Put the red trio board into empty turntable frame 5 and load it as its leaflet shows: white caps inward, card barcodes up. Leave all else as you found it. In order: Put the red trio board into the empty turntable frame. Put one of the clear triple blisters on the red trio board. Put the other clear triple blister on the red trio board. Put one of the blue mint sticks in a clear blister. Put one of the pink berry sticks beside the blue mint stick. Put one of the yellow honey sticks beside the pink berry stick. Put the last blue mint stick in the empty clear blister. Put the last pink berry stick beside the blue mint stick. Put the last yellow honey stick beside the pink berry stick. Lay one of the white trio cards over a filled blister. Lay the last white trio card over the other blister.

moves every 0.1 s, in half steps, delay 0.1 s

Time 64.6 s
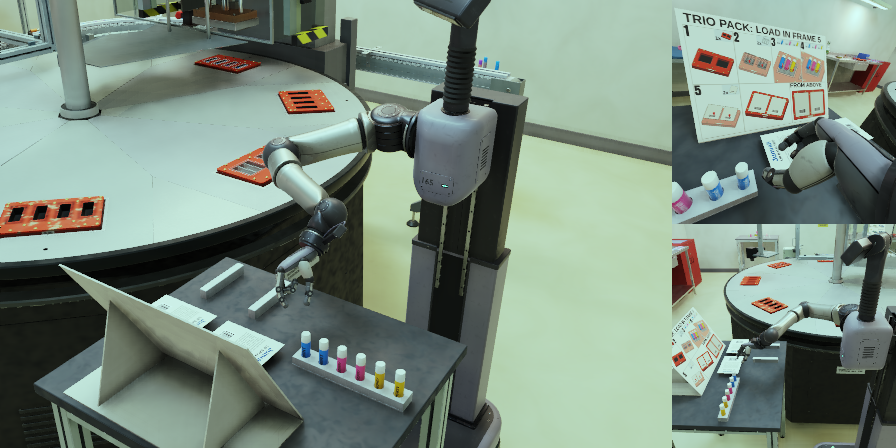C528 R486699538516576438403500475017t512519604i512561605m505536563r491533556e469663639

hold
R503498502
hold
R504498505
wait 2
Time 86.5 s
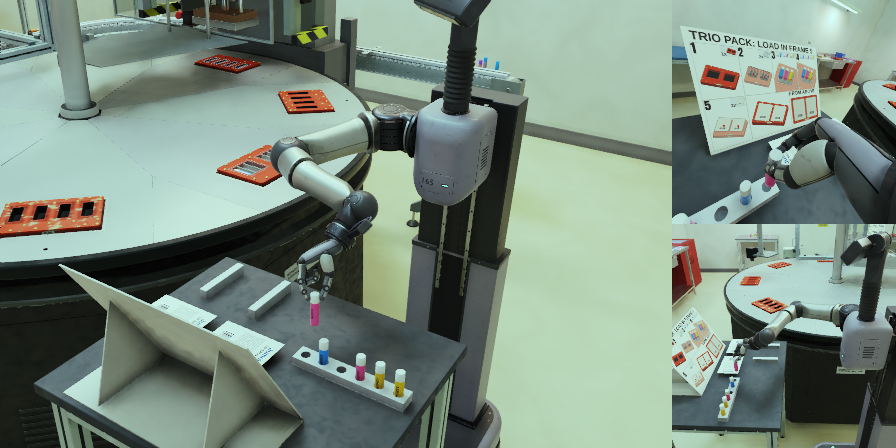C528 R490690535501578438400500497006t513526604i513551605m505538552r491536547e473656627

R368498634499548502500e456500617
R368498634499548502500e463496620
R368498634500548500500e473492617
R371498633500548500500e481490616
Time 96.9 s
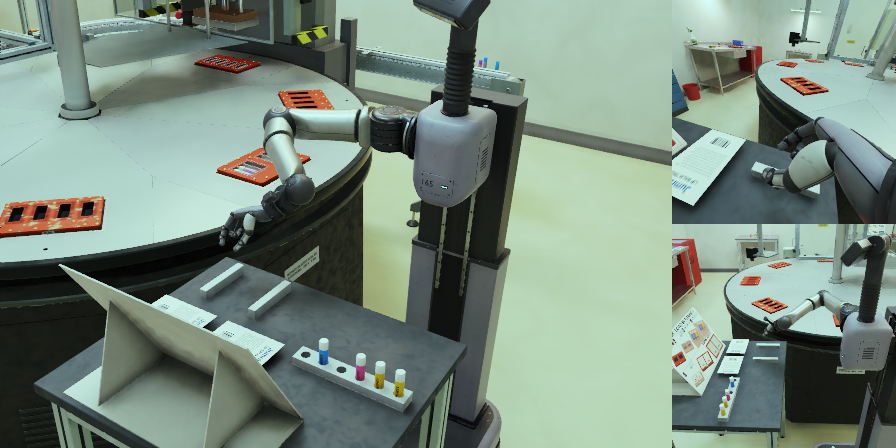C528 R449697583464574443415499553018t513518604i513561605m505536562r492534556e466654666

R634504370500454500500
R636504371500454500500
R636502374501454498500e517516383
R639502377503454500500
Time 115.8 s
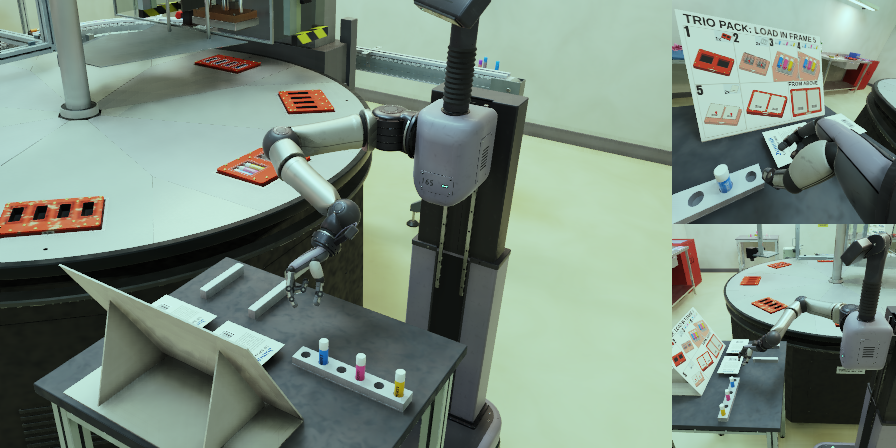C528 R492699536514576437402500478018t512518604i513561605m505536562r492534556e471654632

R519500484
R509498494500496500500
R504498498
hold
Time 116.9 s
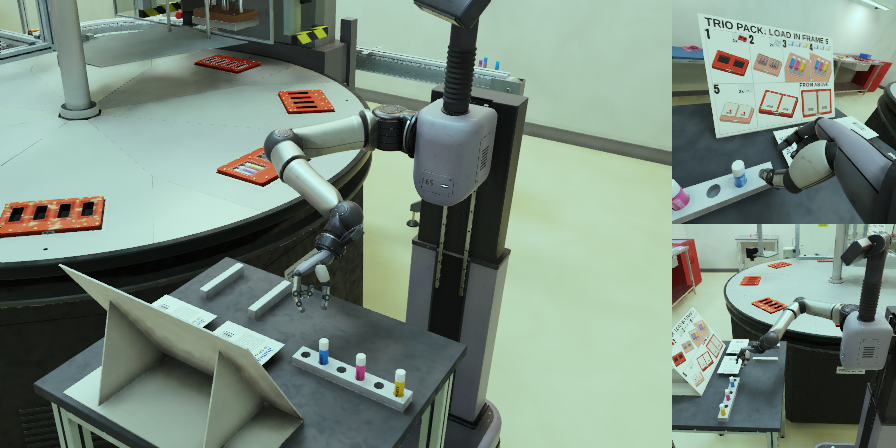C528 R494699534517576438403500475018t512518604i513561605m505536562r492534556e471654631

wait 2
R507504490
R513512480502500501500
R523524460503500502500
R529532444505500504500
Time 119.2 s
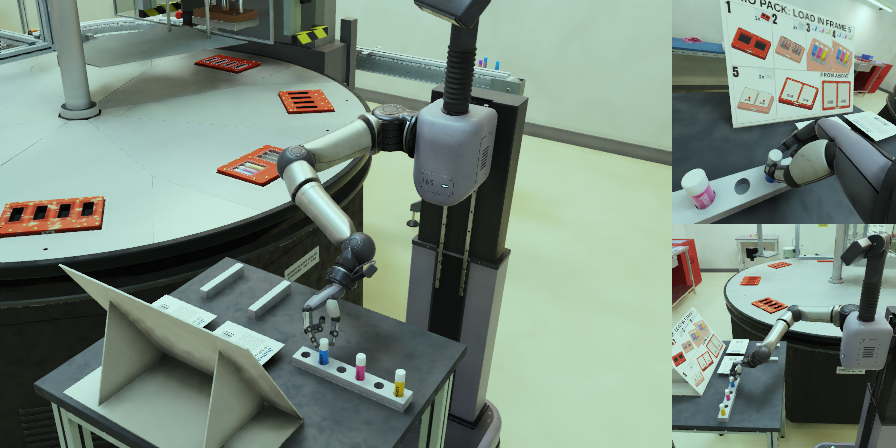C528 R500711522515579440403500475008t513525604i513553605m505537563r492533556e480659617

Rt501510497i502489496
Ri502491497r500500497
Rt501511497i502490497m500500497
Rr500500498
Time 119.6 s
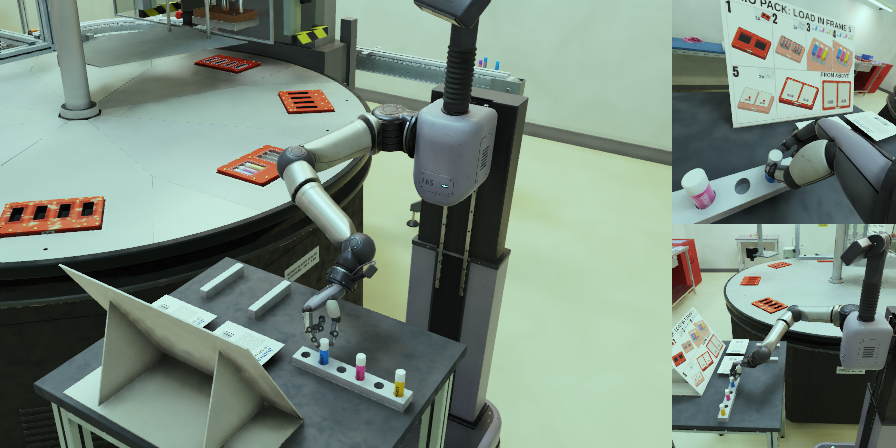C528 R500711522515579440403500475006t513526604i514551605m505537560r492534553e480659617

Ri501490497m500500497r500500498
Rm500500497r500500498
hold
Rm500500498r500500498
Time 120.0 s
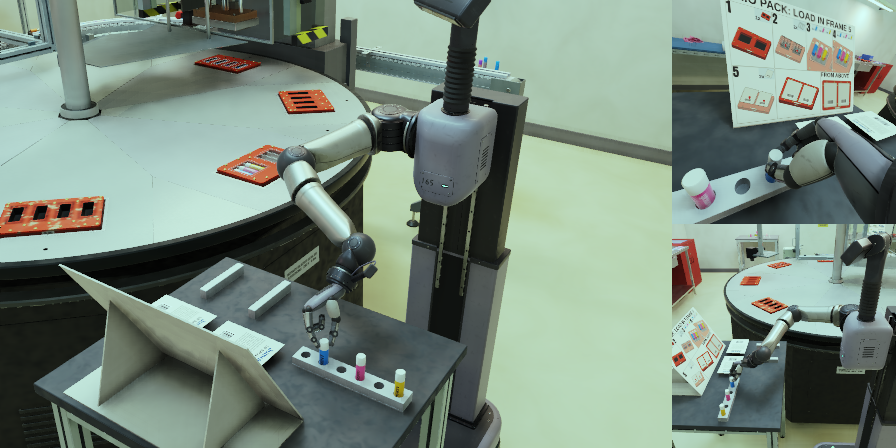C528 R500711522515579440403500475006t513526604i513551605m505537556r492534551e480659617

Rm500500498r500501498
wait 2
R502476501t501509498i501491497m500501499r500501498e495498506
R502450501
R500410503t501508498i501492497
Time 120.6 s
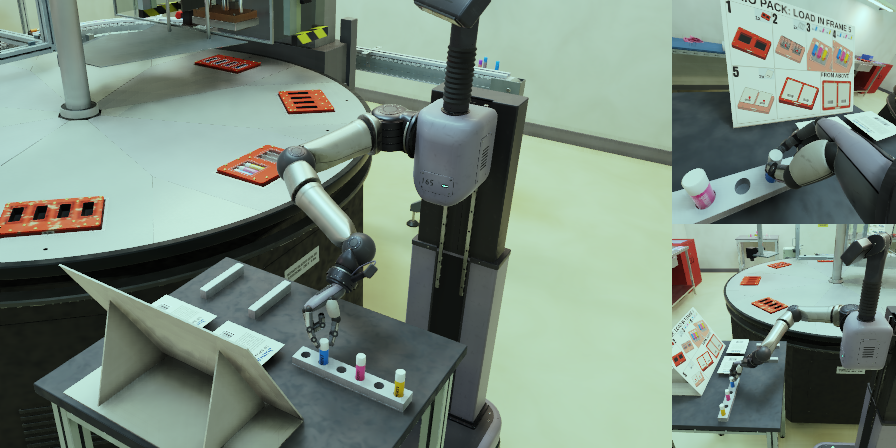C528 R500710522515579440403500475006t513526604i513551605m505538553r491535548e480659617

R494384511500502500500
R467388541500514500500i501492498
R435414577500526500500
R407448608500536500500i501492498e449478589
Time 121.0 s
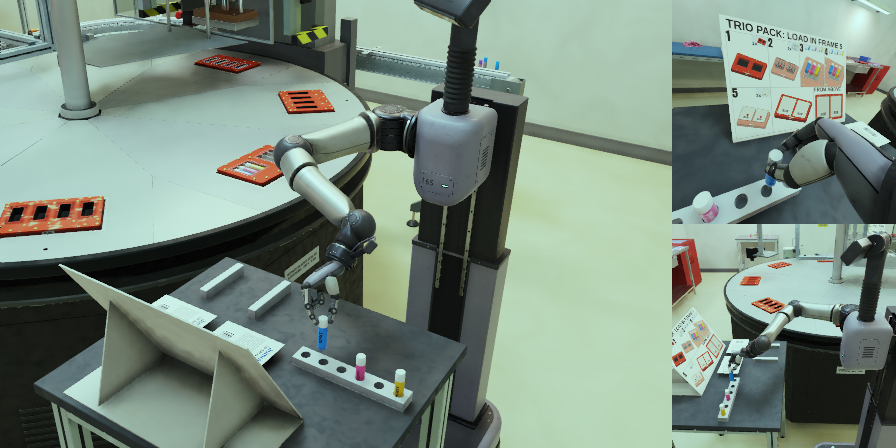C528 R498694524513579440402500478007t513526604i513552605m505538553r491536547e476651622

R390474628499544502500e450492605
R381488636499546502500e455500614
R379494639499548502500e462500619
R379496639500550500500e469502622
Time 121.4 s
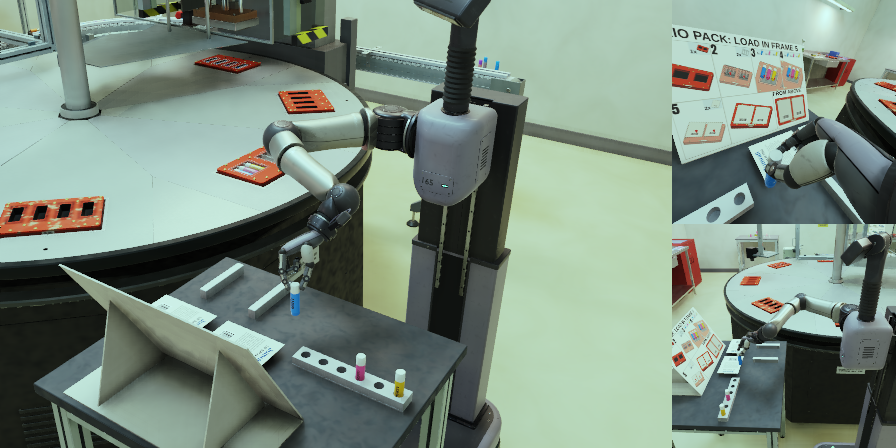C528 R480690543499578438400500500007t513526604i513552605m505538553r491536547e468649639

R379498639500550500500
R379500639500550500500
R379500639499550502500
R380498638500550503500
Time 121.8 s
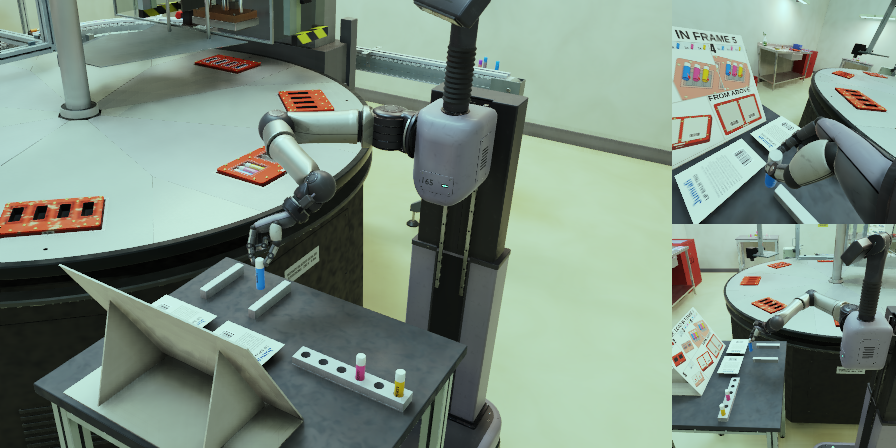C528 R460689565483578440404500527007t513526604i513552605m505538553r491536547e465649658

R380498638500548503500
R380498638500548500500
R382498639500548500500
R387498642500550500500
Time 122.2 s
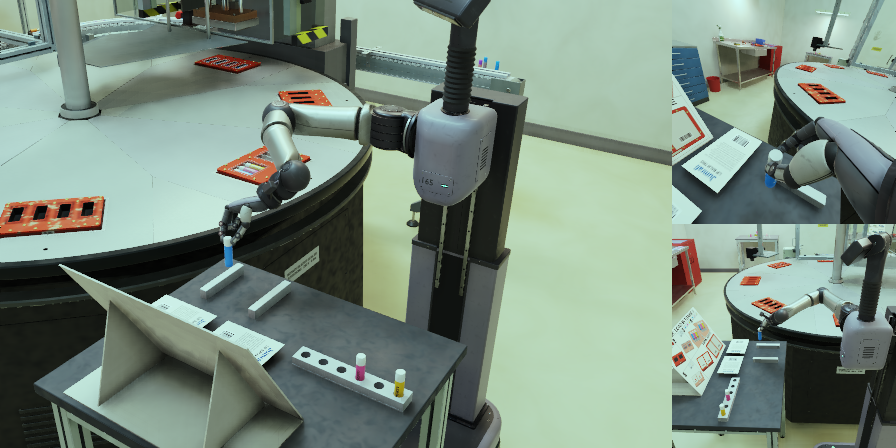C528 R440689587468578446414500551007t513526604i513552605m505538553r491536547e467649675

R391498646500550500500
R398498651501552498500
R406500657501552496500
R417500662501552496500
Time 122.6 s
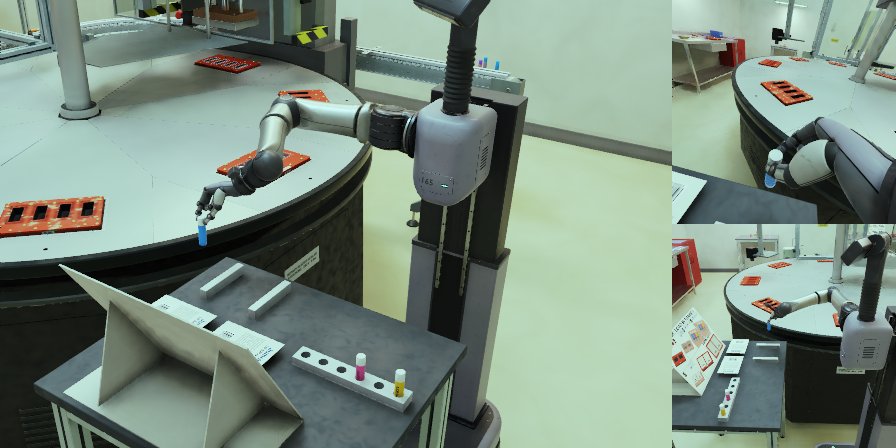C528 R422689610455578456431500572007t513526604i513552605m505538553r491536547e471650687

R426500667500552493500t500507498
R439500672500552493500e537504565
R450500675502552491500e538500563
R465502678501552488500e540500557
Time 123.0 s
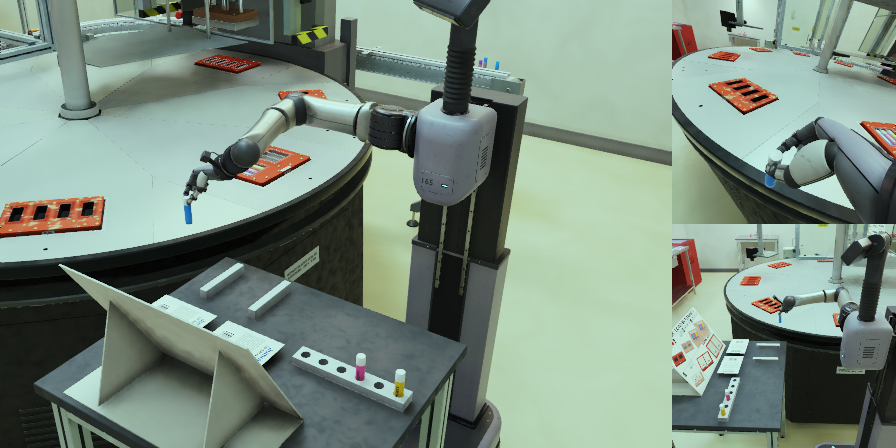C528 R410690637448580470453503588007t513526604i513552605m505538553r491536547e477651698

R478502680501552488500e543500557
R492502681500550487500
R504502682501550486500
R518502683500548483500
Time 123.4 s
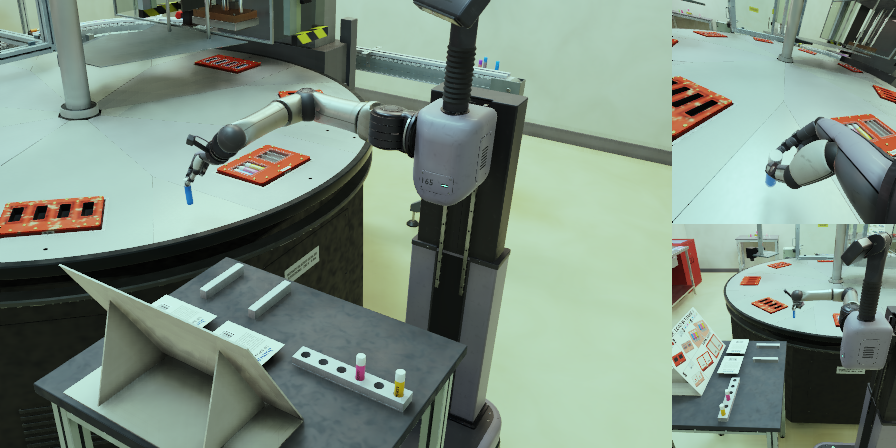C528 R406690666447583485480505598007t512526604i513552605m505538553r491536547e484651707

R531504680500546483500
R542504678499544482500
R551504675499542482500
R563504674498540479500
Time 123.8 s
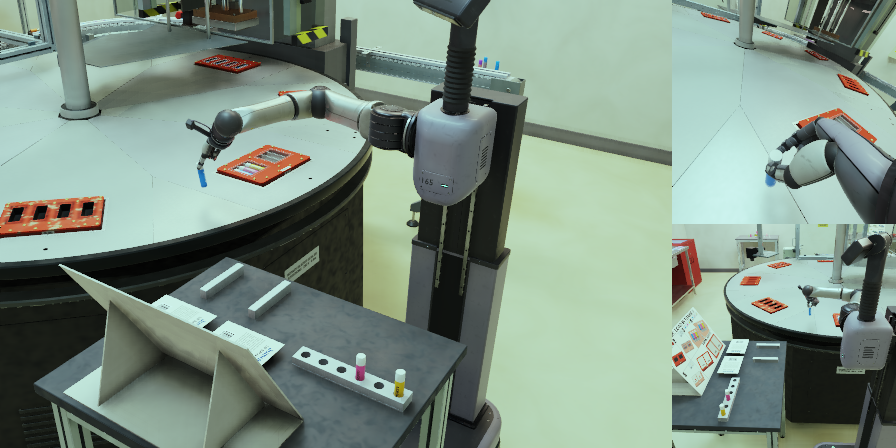C528 R410691695453588497505506600007t512526604i513552605m505538553r491536547e494652715

R571506670498538479500e566496542
R580506664498538479500e564492538
R587506662498536479500
R591506655498534479500
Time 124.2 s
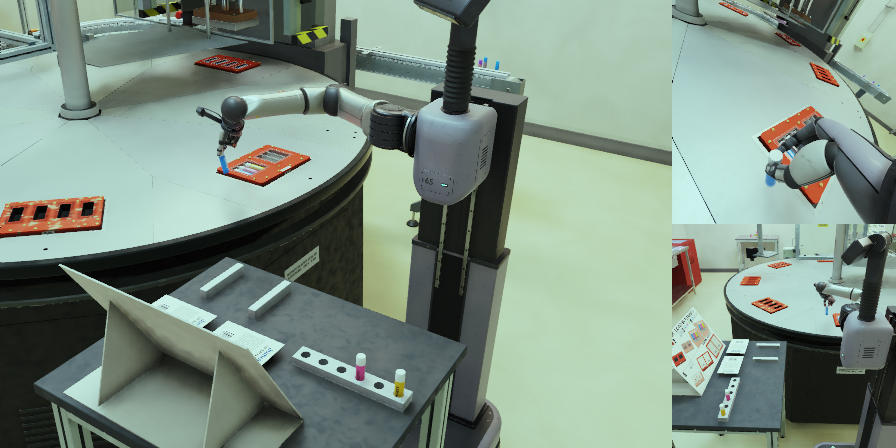C528 R421693722464593505526506596007t512526604i513552605m505538553r491536547e504652722

R593504649498532479500
R589504636497528480500
R579502621498524483500
R568502600498520486500
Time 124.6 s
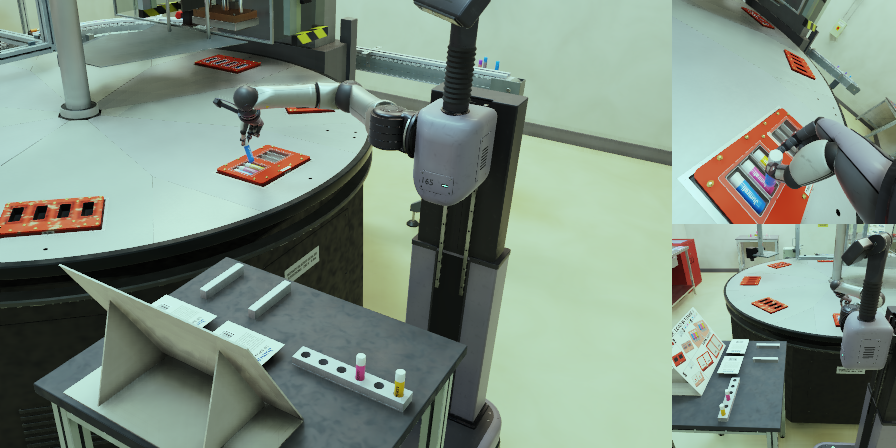C528 R436694746475597508542503591007t512526604i513552605m505538553r491536547e513651725

R556502582498518489500
R543502559500514490500
R531500543
R518500523501504496500
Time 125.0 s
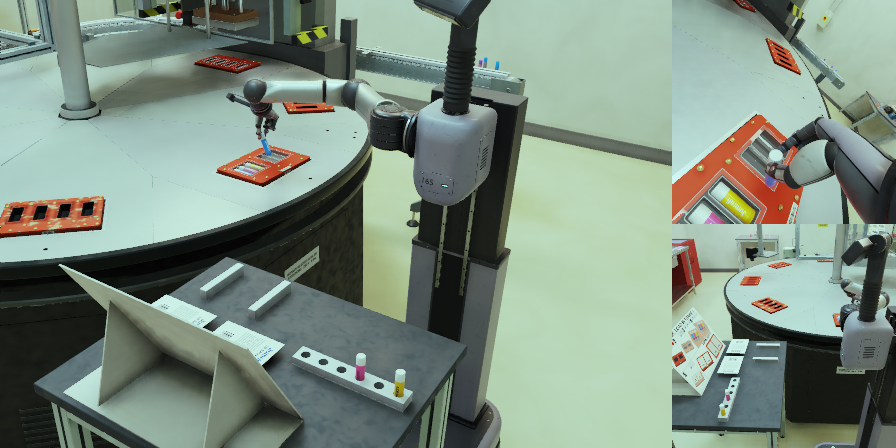C528 R444695759482598509551501586007t512526604i513552605m505538553r491536547e516650726

R510498510
hold
hold
hold
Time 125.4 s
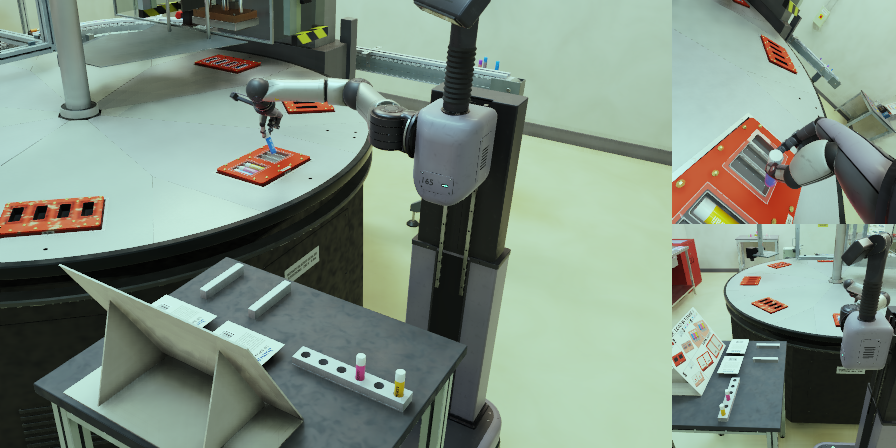C528 R446695762484598509552500586007t512526604i513552605m505538553r491536547e517650727

hold
hold
hold
R499498494
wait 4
R498514496498502496500
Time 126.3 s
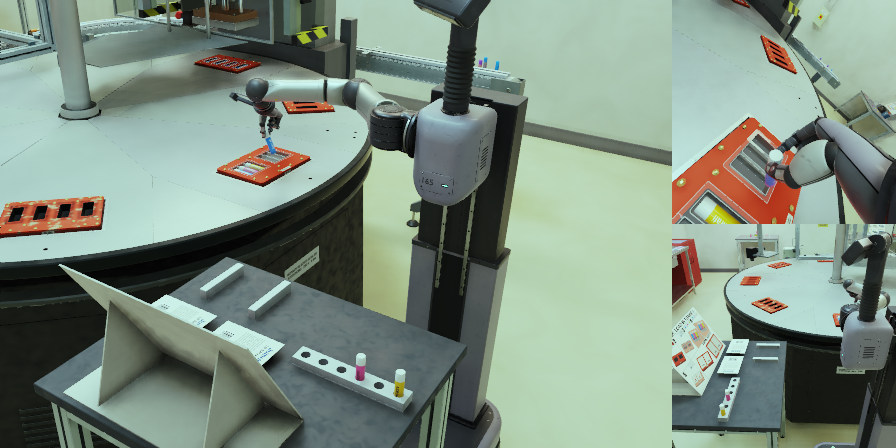C528 R446695761484598509552500586007t512526604i513552605m505538553r491536547e516650726

R495532496496502492500
R494550498494502491500
R493558500
R486552505
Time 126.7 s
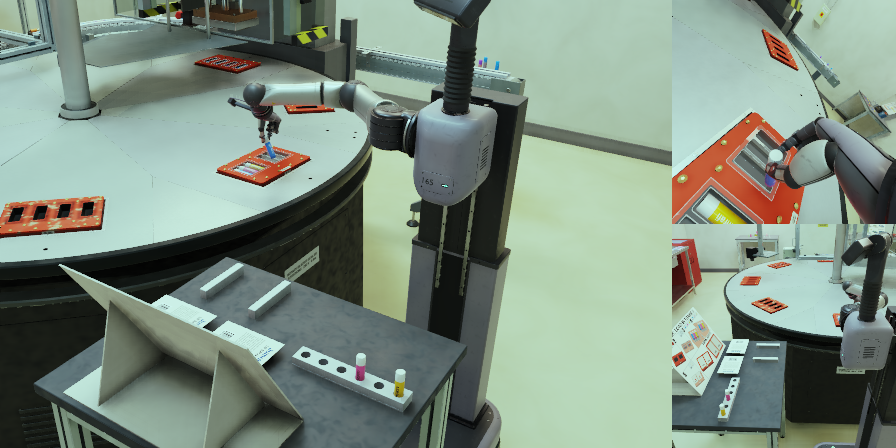C528 R445701761488599507553500585007t512526604i513552605m505538553r491536547e513652725

R480540510
R473532512
R473528512
R481528508500500500500
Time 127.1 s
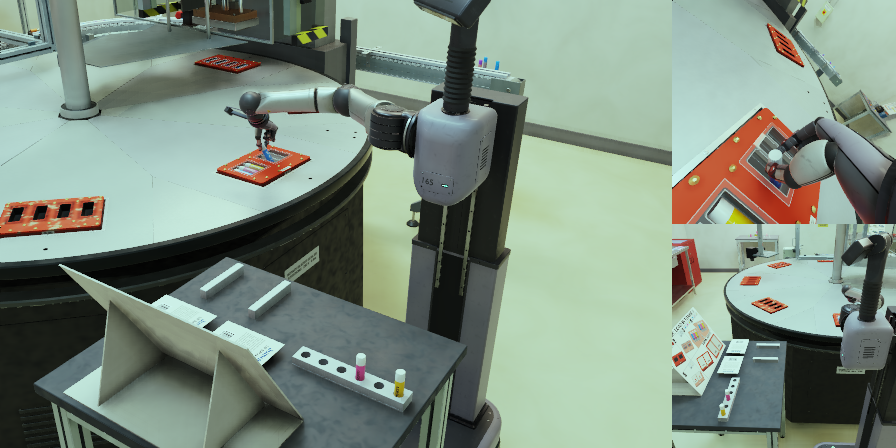C528 R441708763489599507553500585007t512526604i513552605m505538553r491536547e508654723

R490526503
R502522497
R510516493
hold
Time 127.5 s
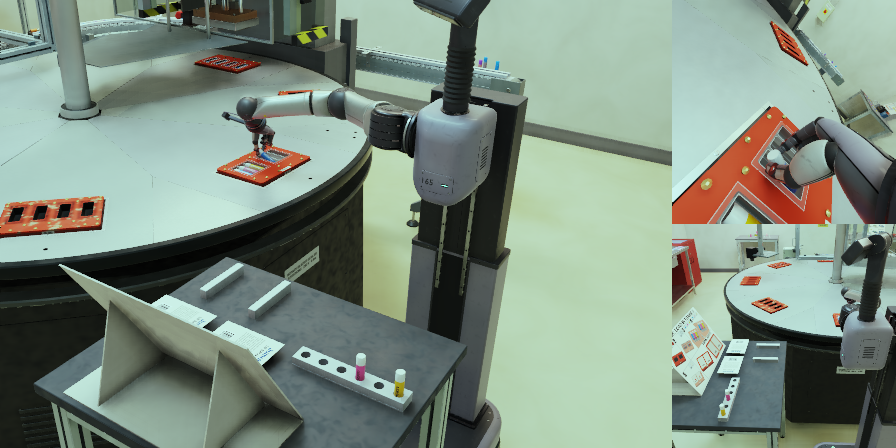C528 R441712764488599506553501585007t512526604i513552605m505538553r491536547e507656723

hold
R504500495
hold
hold
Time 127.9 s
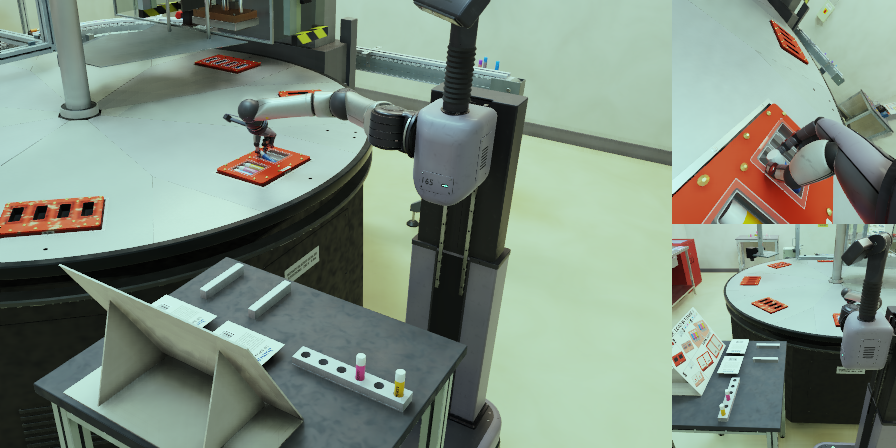C528 R441712764488599506553501585007t513526604i513552605m505538553r491536547e508656723

R502498497
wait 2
Rt500504499i500496499
Rt499500500i500499500
Rt500498500i500502500
Rt500497500i500503500
Rt500496500i500504500
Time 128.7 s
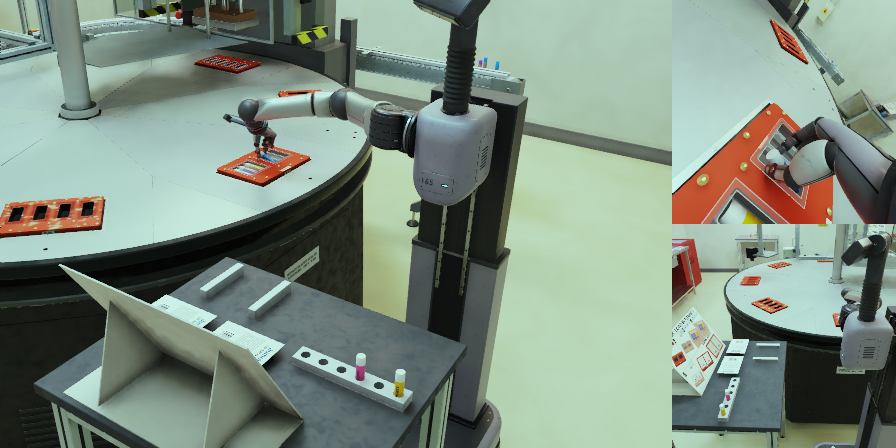C528 R441712763488599506553501585009t513524604i513553605m505538553r491536547e508656723

Rt500494500i500507500m500500502r500499502
Rt500496500m500499505r500499504
Rm500500505r500499504
Rm500500505r500499505
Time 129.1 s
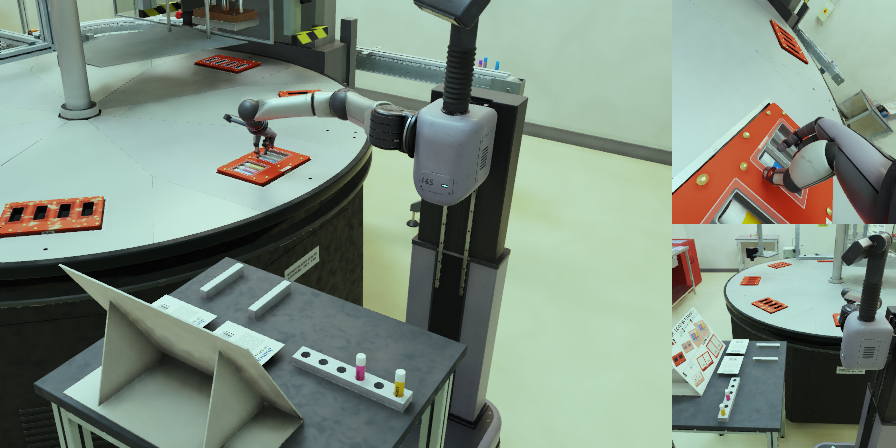C528 R441712764488599506553501585017t513519604i513560605m505537556r492535549e508656723

Rm500500504r500499505
Rm500499504
R500498497
R500494497r500500501
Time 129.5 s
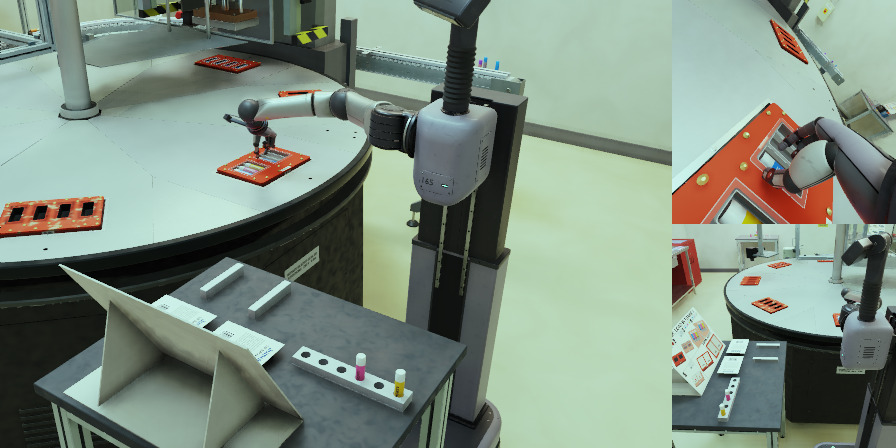C528 R441712763488599506553501585018t512518604i513561605m505537561r492534555e508656723

R500488497
R497470488500498503500
R493446470500494503500
R483438435501486508500
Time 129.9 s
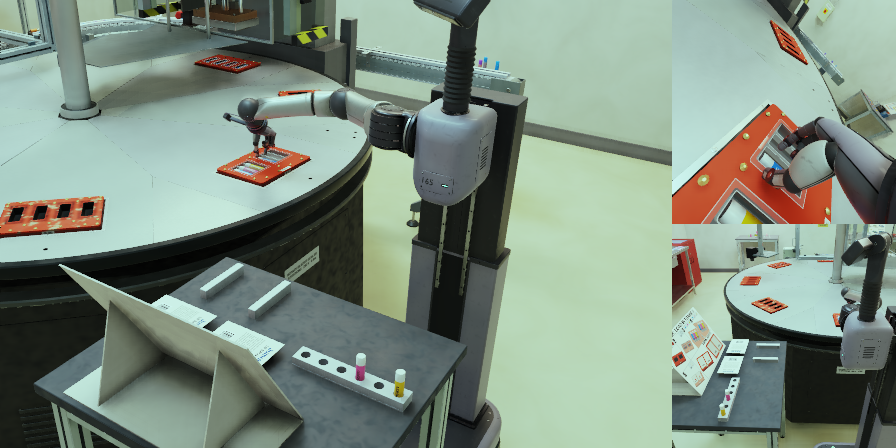C528 R441710763488599506552501585018t512518604i513561605m505537562r492534555e508655723

R470448390499476514500
R457468353500468520500
R451480334499462522500
R449486325498460523500
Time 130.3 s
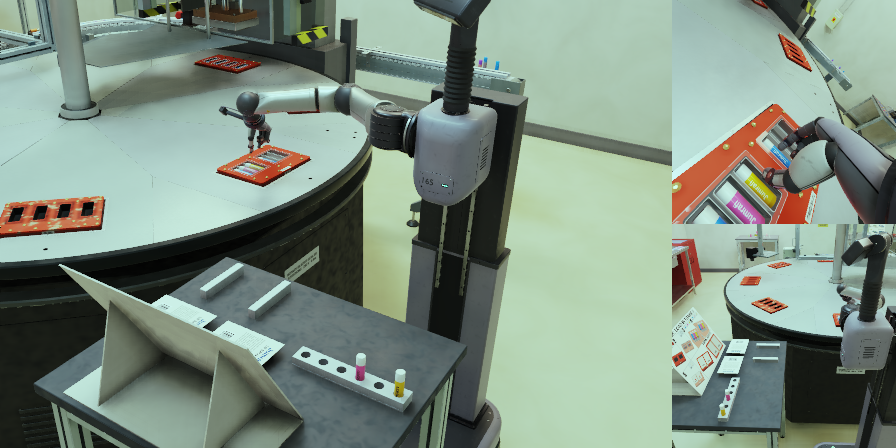C528 R436703747480598505541504591018t512518604i513561605m505537562r492534555e511653725

R447488323498460523500
R448490322498460523500
R447490323499460524500
R447490323499460524500
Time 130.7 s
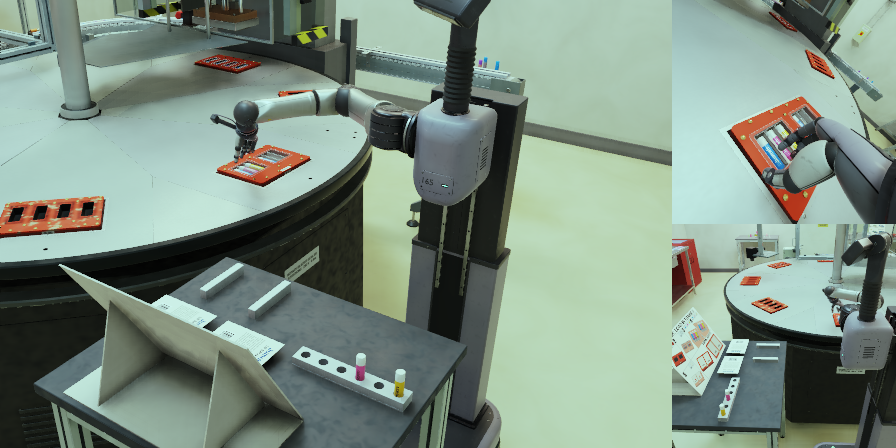C528 R427701719467594498519508598018t512518604i513561605m505537562r492534555e507654723

R447490323499460524500
R450490323498460523500
R453488323498460523500
R461490321498458523500
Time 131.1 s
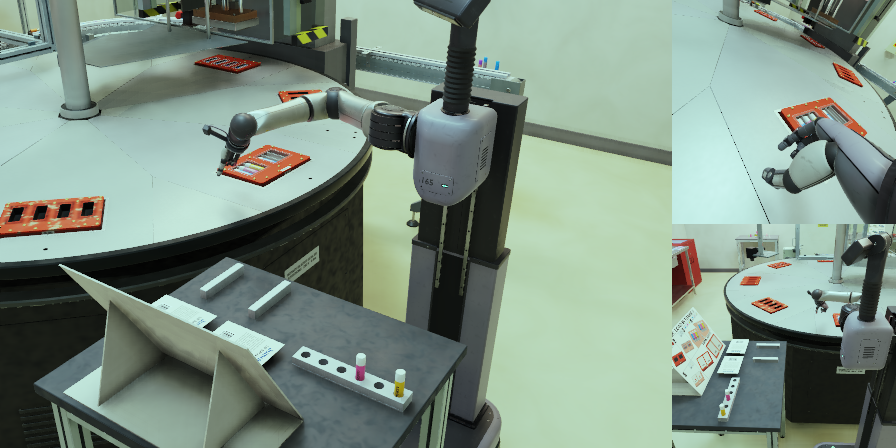C528 R418699692457589490497510599018t512518604i513561605m505537562r492534555e497655717

R471490319498456523500
R485492319497456520500
R496492318497454520500
R511494318498452519500
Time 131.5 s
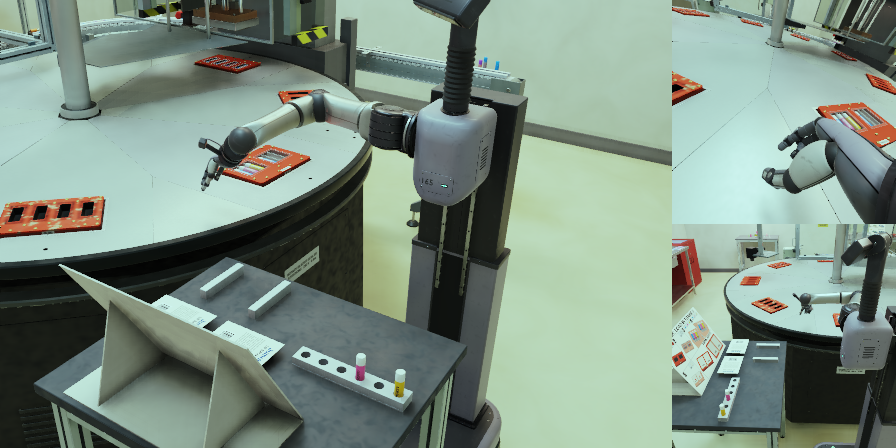C528 R413698663450584478473509596018t512518604i513561605m505537562r492534555e486654708

R523494318497450518500
R538496321498450516500
R550496325496450515500
R562496329498450513500
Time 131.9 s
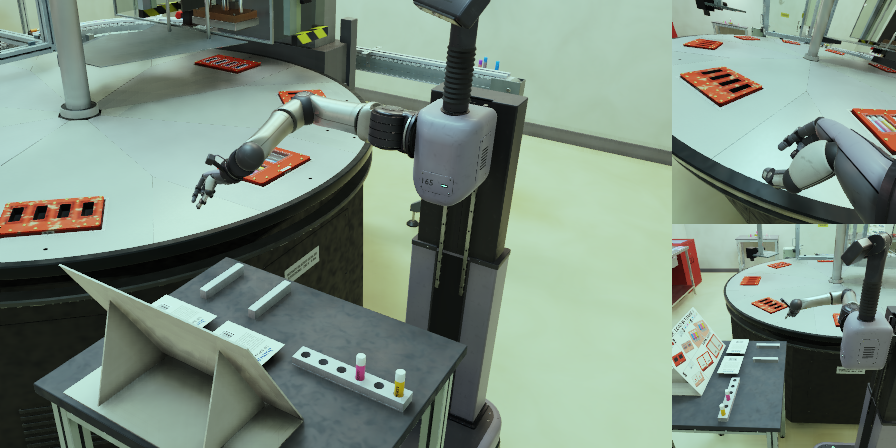C528 R416697635450579464448506585018t512518604i513561605m505537562r492534555e477653698

R571498334497450510500
R581498338498452509500
R590500342500452507500
R597500346500452507500
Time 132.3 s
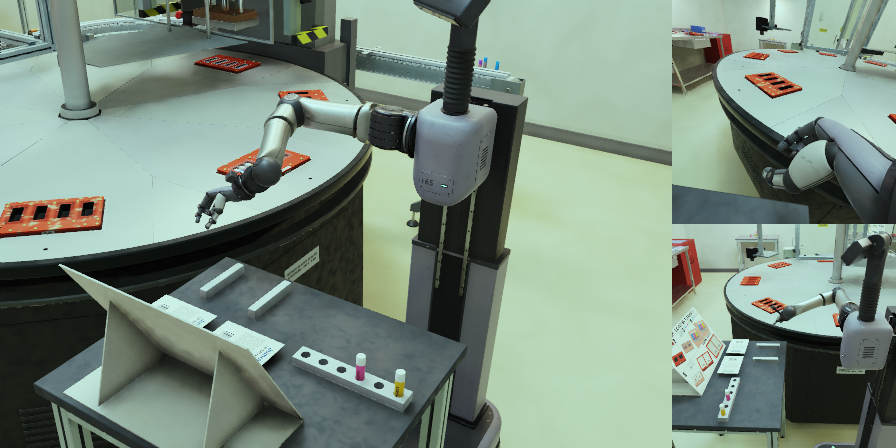C528 R427697608457575451427503568018t512518604i513561605m505537562r492534555e470651685

R605500352501452506500
R610500355499452504500
R617500360500454503500e480496393
R621502364500454503500
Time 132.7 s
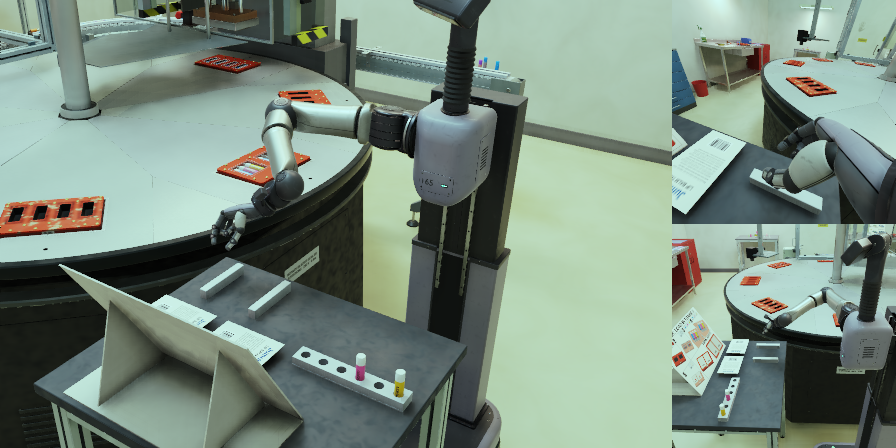C528 R444697584468574441412500548018t512518604i513561605m505537562r492534555e466649668

R626502367502454501500
R631504371502454501500
R633502375502456501500
R638502378502456501500e520502380
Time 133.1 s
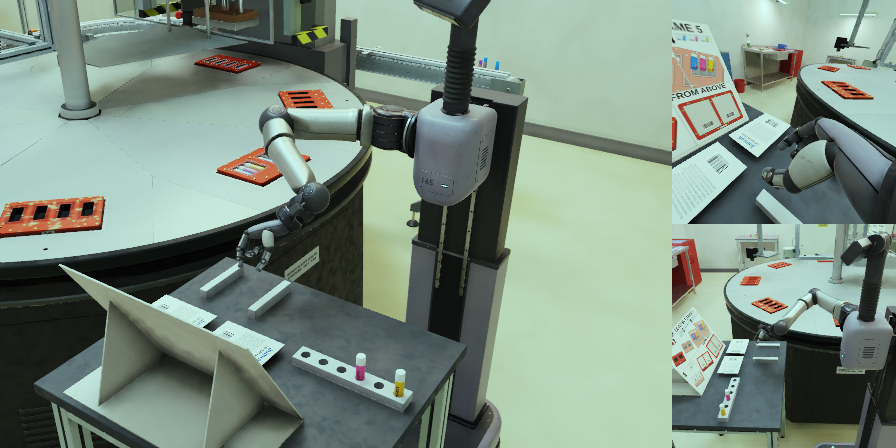C528 R464698563483575436403499525018t512518604i513561605m505537562r492534555e466648650

R640502382501458498500e528506381
R640504385501458498500
R638504388501458498500
R630504395503460500500
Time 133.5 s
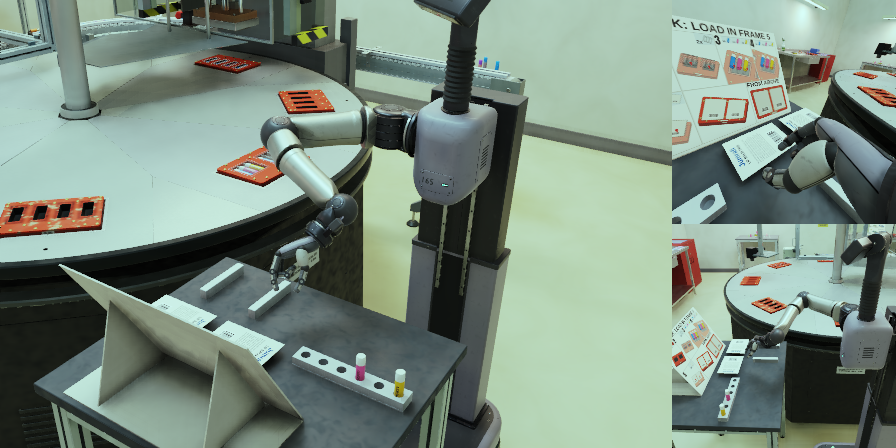C528 R486698544498575434400499502018t512518604i513561605m505537562r492534555e471649631

R620502405503464500500
R605502419503470500500e546506422
R589500431501476498500e541508438
R569500447501480498500
